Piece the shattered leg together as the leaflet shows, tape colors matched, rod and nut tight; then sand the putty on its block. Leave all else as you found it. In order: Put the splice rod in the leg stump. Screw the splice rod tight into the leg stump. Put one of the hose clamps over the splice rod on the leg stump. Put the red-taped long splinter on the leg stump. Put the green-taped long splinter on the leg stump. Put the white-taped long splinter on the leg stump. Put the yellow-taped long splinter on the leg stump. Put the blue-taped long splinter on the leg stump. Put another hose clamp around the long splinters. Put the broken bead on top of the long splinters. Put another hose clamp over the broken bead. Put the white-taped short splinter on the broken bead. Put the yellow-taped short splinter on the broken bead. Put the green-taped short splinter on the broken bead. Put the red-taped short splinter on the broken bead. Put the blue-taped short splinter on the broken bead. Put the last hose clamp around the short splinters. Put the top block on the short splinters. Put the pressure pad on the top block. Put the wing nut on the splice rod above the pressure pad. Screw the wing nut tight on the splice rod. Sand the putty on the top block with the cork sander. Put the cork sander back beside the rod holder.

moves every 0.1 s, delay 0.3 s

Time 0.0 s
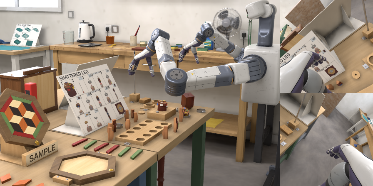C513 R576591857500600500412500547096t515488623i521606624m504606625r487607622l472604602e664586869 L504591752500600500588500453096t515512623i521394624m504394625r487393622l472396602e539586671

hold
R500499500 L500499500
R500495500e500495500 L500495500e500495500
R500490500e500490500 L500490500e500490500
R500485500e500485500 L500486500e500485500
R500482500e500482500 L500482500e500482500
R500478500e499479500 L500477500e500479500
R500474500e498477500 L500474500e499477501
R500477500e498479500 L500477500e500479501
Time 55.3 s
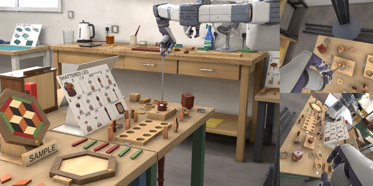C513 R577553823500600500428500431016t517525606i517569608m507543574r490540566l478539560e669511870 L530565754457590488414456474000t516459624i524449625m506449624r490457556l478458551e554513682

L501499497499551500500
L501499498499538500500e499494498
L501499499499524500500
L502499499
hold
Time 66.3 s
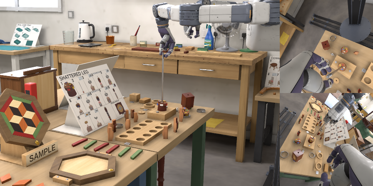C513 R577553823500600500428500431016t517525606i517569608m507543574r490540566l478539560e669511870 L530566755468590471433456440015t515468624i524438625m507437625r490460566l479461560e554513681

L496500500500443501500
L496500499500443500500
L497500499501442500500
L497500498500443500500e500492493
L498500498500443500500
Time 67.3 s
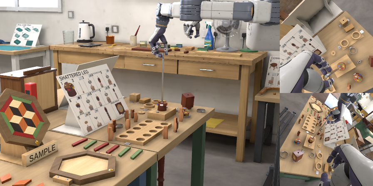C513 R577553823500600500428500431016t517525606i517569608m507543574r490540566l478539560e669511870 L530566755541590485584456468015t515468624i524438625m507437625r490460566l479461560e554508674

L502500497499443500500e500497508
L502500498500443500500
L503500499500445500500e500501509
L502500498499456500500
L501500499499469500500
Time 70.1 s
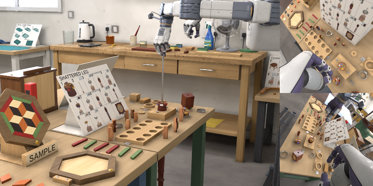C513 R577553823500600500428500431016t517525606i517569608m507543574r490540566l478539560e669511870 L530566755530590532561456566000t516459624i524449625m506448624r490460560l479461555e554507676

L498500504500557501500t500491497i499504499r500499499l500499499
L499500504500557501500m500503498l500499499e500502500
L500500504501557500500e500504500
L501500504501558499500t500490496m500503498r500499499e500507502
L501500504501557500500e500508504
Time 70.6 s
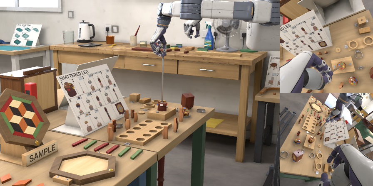C513 R577553823500600500428500431016t517525606i517569608m507543574r490540566l478539560e669511870 L531566754543590491588456483000t516458624i524450625m506448624r490459557l478459552e554507674

L502500504501556500500e499506507
L503500504500557500500e500507510
L504500504500558499500e501506509
L504500503500557499500e501505509
L504500502500557499500e501503509
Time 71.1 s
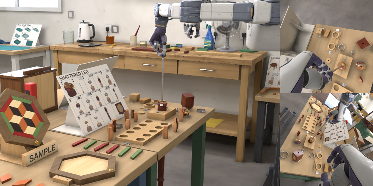C513 R577553823500600500428500431016t517525606i517569608m507543574r490540566l478539560e669511870 L530566754515590459531456416000t516458624i524450625m506449624r490458556l478459551e554510675

L505500501500557499500
L505500501500557499500m500503499r499499500
L505500500500558499500
L504500499500557499500e500499508
L504500499500558499500e500495506
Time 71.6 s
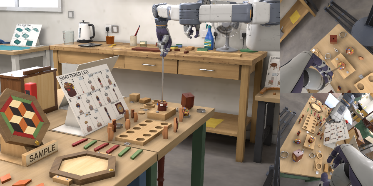C513 R577553823500600500428500431016t517525606i517569608m507543574r490540566l478539560e669511870 L530566754472590465445456429000t516458624i524450625m506449624r490458556l478459551e554512680

L503500498499558499500
L503500498499557500500
L502500498499557500500
L502500498499551499500e500495499
L502500498499539499500
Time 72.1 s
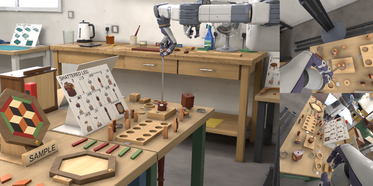C513 R577553823500600500428500431016t517525606i517569608m507543574r490540566l478539560e669512870 L530566754456590506411456511000t516459624i524450625m506450624r490457556l478459551e554512682

L502500499499524500500
hold
L503499499500503500500
hold
hold
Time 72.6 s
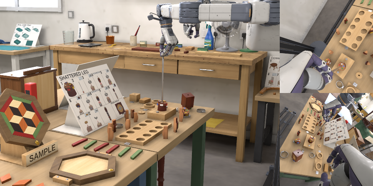C513 R576553823500600500428500431016t517525606i517569608m507543574r490540566l478539560e669511870 L530566755473590535444456570000t517458624i524451625m506451624r490457556l478459551e554511681

Lm500501499
Lt499495498i499500499m500498500r500501502l500500501
Lt499504500i500492501m501492501r501503504l501502503
Lt498510501i502488501m501488502r500502508l501502507
Lt498511501i502487501m501488502r500501507
Lt499507501i500490501m500490502
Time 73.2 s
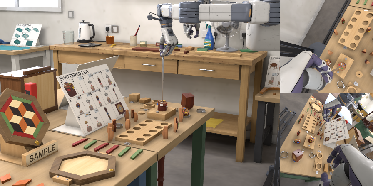C513 R576553823500600500428500431016t517525606i517569608m507543574r490540566l478539560e669511870 L530566755473590535446456572000t517458624i523450625m506450623r490458557l478459552e554511681

Li499496500m500497500r500500502l500500502
Li499500500m500501500
L499500500500498500500i500502500r500500501
L500500501500488500500m500501500
L502500501500476500500
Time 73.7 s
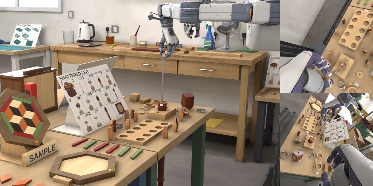C513 R577553823500600500428500431016t517525606i517569608m507543574r490540566l478539560e669511870 L531566754473590535446456572018t515469625i524436626m506436625r490460565l478461559e554511681

L502500502500463500500
L501500503500453500500e500501504
L501501503500449500500
L501500503500448500500
L501500503500447500500
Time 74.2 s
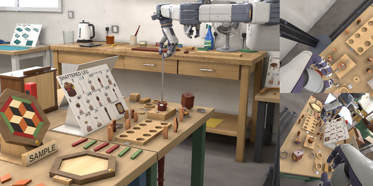C513 R577553823500600500428500431016t517525606i517569608m507543574r490540566l478539560e669511870 L530566754462590522422456545016t515469625i524438626m506438625r490460566l478461559e554512682

L500500503500447500500e500501497
L498500503501447500500
L498500503501448500500
L498500502500448500500e499498494
L497500502500450500500
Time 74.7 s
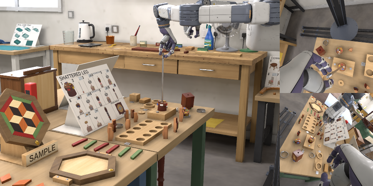C513 R577553823500600500428500431016t517525606i517569608m507543574r490540566l478539560e669511870 L530566755460590482418456463016t515469625i524438626m506438625r490460566l478461559e555513682

L497500501500458501500
L499500501500471501500
L500500500500485500500e500497496
L500500500501494500500
hold
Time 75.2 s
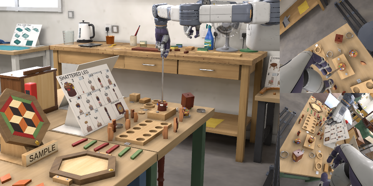C513 R577553823500600500428500431016t517525606i517569608m507543574r490540566l478539560e669511870 L530566755486590458472456415016t515469625i524438626m506438625r490460566l478461559e554513679

L500500500
hold
Lt500493500i500506500m500505500
hold
Lt500493500i499507500m500505500
Lt500497500i499507500m500505500
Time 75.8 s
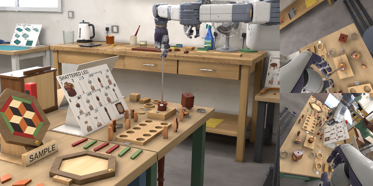C513 R577553823500600500428500431016t517525606i517569608m507543574r490540566l478539560e669511870 L530566755490590458480456412016t515469625i524438626m506438625r490460566l478461559e554512678

Lt500499499i500506499m500505500
Lm500506500
Lt500492498i499504499m500502499
Lt501487497i499504499m499503498r500500498l501500498
Lt501483495i498506497m499504496r500500497
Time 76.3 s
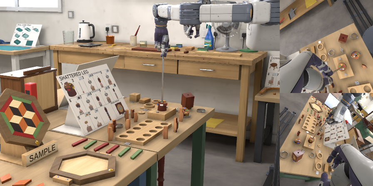C513 R577553823500600500428500431016t517525606i517569608m507543574r490540566l478539560e669511870 L530566755490590458480457412002t515464625i524449626m506445626r490460566l478461559e554512678

Lr500500497l501500497
L501500501500507500500i499504498r500500497
L502500502500518500500i499503499r500500497l501500498
L503500502499531500500m500503499r500500497l500500498
L504500502499543500500
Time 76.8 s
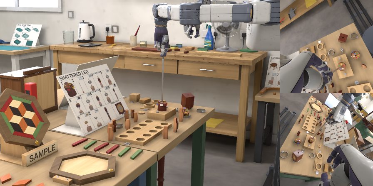C513 R577553823500600500428500431016t517525606i517569608m507543574r490540566l478539560e669511870 L530566754490590458480456412000t515459624i523452624m506447624r490460563l479461557e554512678

L504500501500550500500r500499497l500500498e500500510
L504500500500553499500e500497509
L504500500500554499500r500499497l500499498
L504500500500554499500
L503500499500554500500
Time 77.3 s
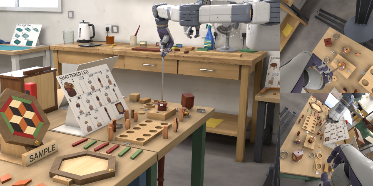C513 R577553823500600500428500431016t517525606i517569608m507543574r490540566l478539560e669511870 L530566754465590473430456444000t516459624i523452624m506449624r490459559l479461554e554513680

L503500499500554500500r500499499l500499499e500496503
L503499498499554500500
L502499498499554500500
L502500498499548500500r499499499l500499499
L502499498499537500500
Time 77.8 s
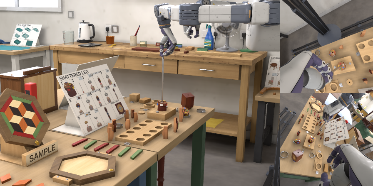C513 R576553823500600500428500431016t517525606i517569608m507543574r490540566l478539560e669511870 L529566754457590513414456524000t517458624i523451625m505450623r490458557l478459552e554513682

L502499499499522499500
L503499499499510499500
L503499499500503500500e499495499
Le500496498
hold
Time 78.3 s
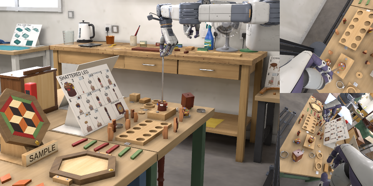C513 R576553823500600500428500431016t517525606i517569608m507543574r490540566l478539560e669511870 L530566755473590535445456571000t517458624i524450625m505451623r489457556l478458551e554512682

Lt499490496
Lt499496498i499500499m501495501r500501502l501501502
Lt498507500i501492500m501488502r501502506l501503504
Lt498515500i501486501m501485502r501503507l501501505
Lt498515501i502484501m500484503r500501507l501502507
Li501486500
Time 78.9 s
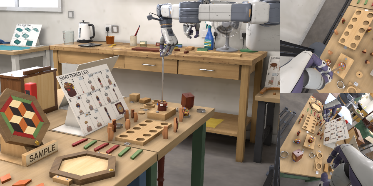C513 R576553823500600500428500431016t517525606i517569608m507543574r490540566l478539560e669511870 L530566755474590535446456571000t517458624i523450625m506450623r490458556l478458551e554511681

Li499495500m500497501r500499503l500501503
Lt500501500
Lr500500501
Li500501500
hold
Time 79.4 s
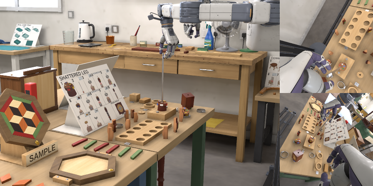C513 R577553823500600500428500431016t517525606i517569608m507543574r490540566l478539560e669511870 L531566754474590535446456572026t515473625i525432625m506432626r490460565l479461559e554511681

hold
hold
L500495500
L500489500
L500485500
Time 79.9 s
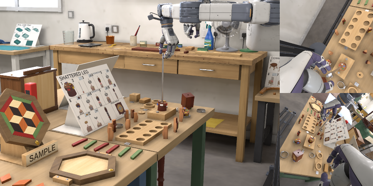C513 R577553823500600500428500431016t517525606i517569608m507543574r490540566l478539560e669511870 L530566754474590535446456572026t515474624i524433626m506433626r490460566l479461559e554511681

L500485500
L500488500
L500492500
hold
hold
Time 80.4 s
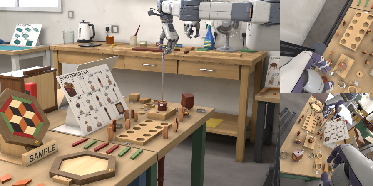C513 R577553823500600500428500431016t517525606i517569608m507543574r490540566l478539560e669511870 L530559754474590535446456572026t515474624i524433626m506433626r490460566l479461559e554508681

hold
Lt500501500i500498500m500501499
Lt500509502i499489502m499508494
Lt500522502i497475502m499521476
Lt500531499i494471499m500522461
Lt500529497i495474496m501512460
Li494486496m501503478
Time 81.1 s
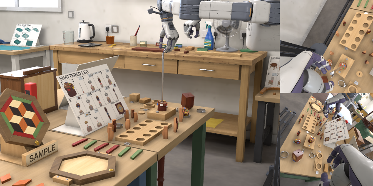C513 R577553823500600500428500431016t517525606i517569608m507543574r490540566l478539560e669511870 L530558754474590535446456572028t515476625i524429626m506436624r490460566l479461559e554507681

Lm500501492
Lm500500496
Lm500499496
Li500499500
hold
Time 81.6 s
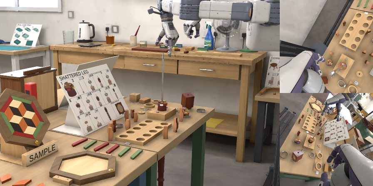C513 R577553823500600500428500431016t517525606i517569608m507543574r490540566l478539560e669511870 L530559754474590535446456572070t515511623i516395624m506457578r490460566l479461559e554507681

hold
hold
L504499495499495500500t500484501i500512502
L509498488498489500500
L514497480497481500500t500486501i500513501e500494481
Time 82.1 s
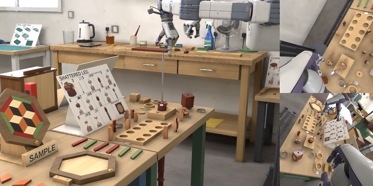C513 R577553823500600500428500431016t517525606i517569608m507543574r490540566l478539560e669511870 L530559754474590535446456572072t515512623i515394624m506456574r490460566l479461559e554507681

L519497473496475500500t500499500i500503500e500486478
L521496469496472499500t500494500i500508500m500500498r500500498l500499499e501486473
L522496468496470499500t500497500i500504500m500501500r499500500l500499500e502490470
L522497467495469498500i500504500m500500501r500500501
L522496467495469497500t500496500i500502500m500500501r500500501
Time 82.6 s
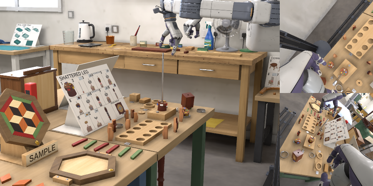C513 R577553823500600500428500431016t517525606i517569608m507543574r490540566l478539560e669512870 L535558746466591524430458558049t515496625i515409626m506456574r490460566l479461559e554505675

L522496467496469497500t500501500i500499500l501501500
L521496468496469497500t500496500i500504500m500500499r500500499
L520498470497469496500t500502500i500500499m501500500r500500499e508498468
L519500473497469496500t500501500m500500501r500499500
L518503479497469495500i500498500m500500501r500500501
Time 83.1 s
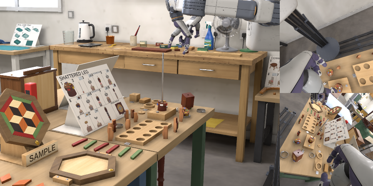C513 R577553823500600500428500431016t517525606i517569608m507543574r490540566l478539560e669511870 L547556728463593497408464515041t515491625i515414626m506456574r490460566l479461559e556502659

L517507486498469495500
L515511494498469495500
L513515501499469495500
L511520509499469495500
L510523515500469495500
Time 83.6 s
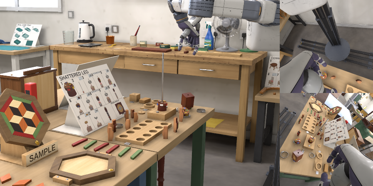C513 R577553823500600500428500431016t517525606i517569608m507543574r490540566l478539560e669511870 L557556715478594475411470465043t515493625i515414625m506456575r490460566l479461559e560503643

L509526520500470496500
L508529524501469496500
L508530526502469496500
L508530526503469496500
L509530525503470496500e501514500
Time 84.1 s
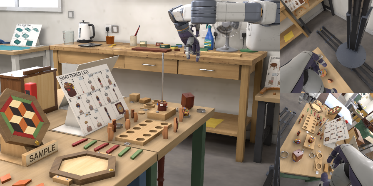C513 R577553823500600500428500431016t517525606i517569608m507543574r490540566l478539560e669511870 L564567720503595467441475423043t515493625i515414625m506456575r490460566l479461559e561510640

L509530525503470496500
L509530525504469497500
L510530525504469498500
L510530524504469498500
L510531524504469498500
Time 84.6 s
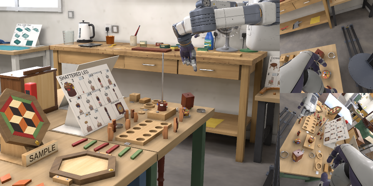C513 R577553823500600500428500431016t517525606i517569608m507543574r490540566l478539560e669511870 L569582734526594479489481402043t515493625i515414625m506456575r490460566l479461559e561518641

L510531524505469499500
L511530525505469500500
L512530525505469500500
L511530525505469501500
L511530526506468501500
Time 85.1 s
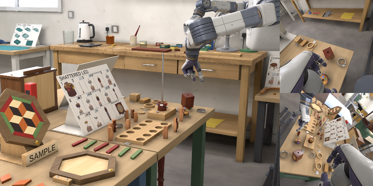C513 R577553823500600500428500431016t517525606i517569608m507543574r490540566l478539560e669511870 L575598747536593503542486410043t515493625i515414625m506456575r490460566l479461559e563530643

L511529526505468502500
L511530525505468502500e537558528
L511530525505468503500e539553532
L511529524504470503500e540546535
L511526523503473503500
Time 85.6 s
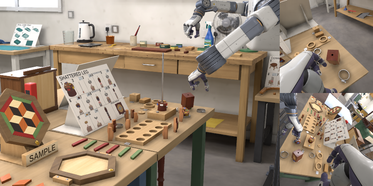C513 R577553823500600500428500431016t517525606i517569608m507543574r490540566l478539560e669511870 L581614761528592529583492445043t515493625i515414625m506456575r490460566l479461559e575561651

L509524519502476503500
L507521514502480503500
L504520509501487503500
L502518506500494502500e511506512
L501514503e504502506
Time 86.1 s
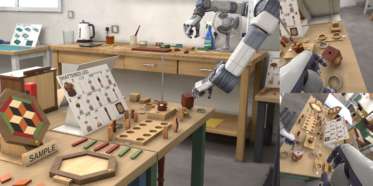C513 R577553823500600500428500431016t517525606i517569608m507543574r490540566l478539560e669511870 L586628773506590544600498491043t515493625i515414625m506456575r490460566l479461559e594582667

L500510501e502501502
Le501501500
hold
hold
L500500500
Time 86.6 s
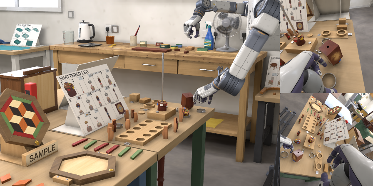C513 R577553823500600500428500431016t517525606i517569608m507543574r490540566l478539560e669511870 L586636776498589545600500503043t515493625i515414625m506456575r490460566l479461559e601586673

hold
L500503499t500498500i500503500m500500499r500500499
L499508499t500494500i500507500m500500498r500500498l500499499
L498511498t500499500i500502500m500500499r500500499l500499500
L498512498i500499500m500500501r500500501l500500501
L498512498t500502500m500500501r500500501
L499510499
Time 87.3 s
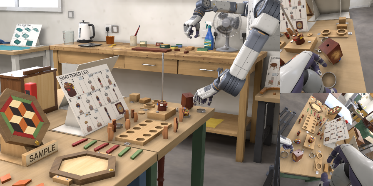C513 R577553823500600500428500431016t517525606i517569608m507543574r490540566l478539560e669511870 L586638776498589545600500503039t515491625i515417625m506456574r490460566l479461559e601587673

L500508499
L500506500
L500506500e499499501
L500506500e499499501
L500504500e499500501
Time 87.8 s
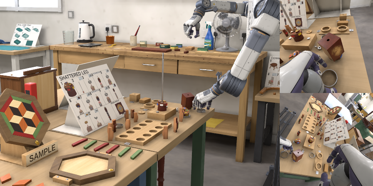C513 R577553823500600500428500431016t517525606i517569608m507543574r490540566l478539560e669511870 L586643775498589545600500503040t515491625i515416625m506456574r490460566l479461560e603587673

L500502500
hold
hold
Lt500496500i500505500
hold
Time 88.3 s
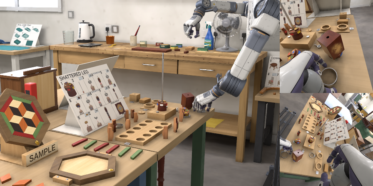C513 R577553823500600500428500431016t517525606i517569608m507543574r490540566l478539560e669511870 L586646775499589545600500503040t515491625i515416625m506456574r490460566l479461560e602587673

Li500505500
Lt499496500i500505500
Li500505500
Lt499496500i500505500
Lt499496500i500505500
Lt499495500i500505500
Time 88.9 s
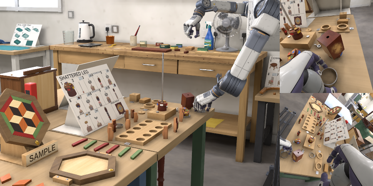C513 R577553823500600500428500431016t517525606i517569608m507543574r490540566l478539560e669511870 L586646775499589545600500503034t516489625i515422625m506456574r490460566l479461560e602587673

Lt499499500i500501500
Lt499494499i500506499m500500499r500500499l500500499
Lt500488498i501511497m500500497r500500497l500500497
Lt500484498i501514497l501500497
Lm500500497r500500497
Lt500483498i502514497m500500497r500500497l501499497
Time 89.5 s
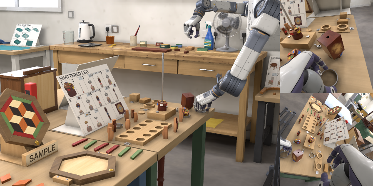C513 R577553823500600500428500431016t517525606i517569608m507543574r490540566l478539560e669511870 L586646775499589545600500503030t516487625i515428625m506456574r490460566l479461559e602587673

Lt500484498m500500497r500500497
Lm500500497r500500497l500500498
Lm500500497r500500497l500500498
L500499500
L499493500500501500500m500500497r500499498l500499498
L499485500501503500500
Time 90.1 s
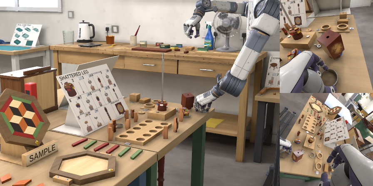C513 R577553823500600500428500431016t517525606i517569608m507543574r490540566l478539560e669511870 L586646775499589545600500503029t516486624i515428625m506456568r490460560l479460554e602587673

L497478498501505500500
L495473495500507500500m500499498r499499499l500499499e483490488
L489466492500509500500e475484483
L484459487500511500500e471479477
L481456484500512500500t501484498r500499499e470475474
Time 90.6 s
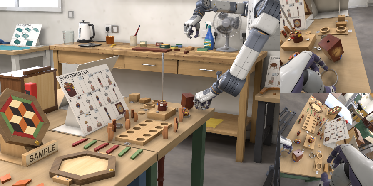C513 R577553823500600500428500431016t517525606i517569608m507543574r490540566l478539560e669511870 L585640775500589546600500499028t515486624i515428625m507456564r490459558l479459552e600586671

L481454483500512500500e469472473
L481453484500512500500e470469474
L481453484500512500500e472466475
L480453484500513500500e474462475
L480454484500513499500e476460475
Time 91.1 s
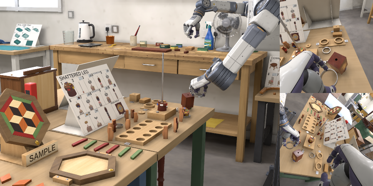C513 R577553823500600500428500431016t517525606i517569608m507543574r490540566l478539560e669511870 L578620768508589545598500481029t515486624i515428625m507455563r490458556l478459551e586575659

L481454484500512499500e478458476
L481453483500512500500e481456476
L480453483500512500500
L480454484500512500500
L480454484500512499500
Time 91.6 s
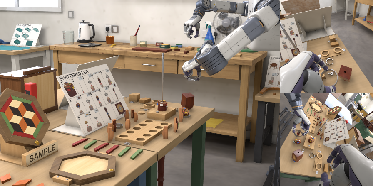C513 R577553823500600500428500431016t517525606i517569608m507543574r490540566l478539560e669511870 L568595760518589542592500460029t515486624i515428625m507455563r490458556l478459551e573556646

L481454484500513499500t502484498r500499499
L480452484500513500500
L479454485500513500500
L473459490500514499500
L466468497500515499500
